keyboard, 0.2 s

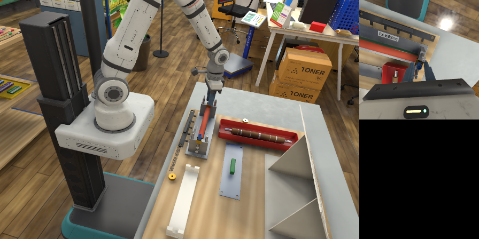R 184 618 910, 0 100 1, -15 -1 99, 25. Base. Camera 733, 5 63 78, 100 -7 0

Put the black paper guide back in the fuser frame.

> a1 r7 s1
